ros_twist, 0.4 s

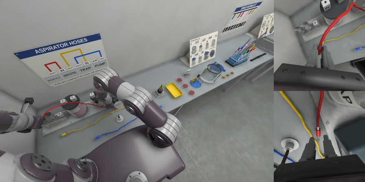R 455 -36 61, 8 -20 -98, 97 -21 12, 25. L 396 337 318, 40 9 -91, -51 -80 -31, 15. Base. Camera 6 -31 868, 50 -26 -82, -45 -89 0

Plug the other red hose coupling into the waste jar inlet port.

right_twist: {linear: {x: 0.007, y: 0.008, z: -0.075}, angular: {x: -0.04, y: 0.00, z: -0.02}}
right_gripper: {position: 0.025}
left_twist: {linear: {x: 0.000, y: 0.000, z: 0.000}, angular: {x: 0.00, y: 0.00, z: 0.00}}
left_gripper: {position: 0.000}
cmd_vel: {linear: {x: 0.000, y: 0.000}, angular: {z: 0.000}}
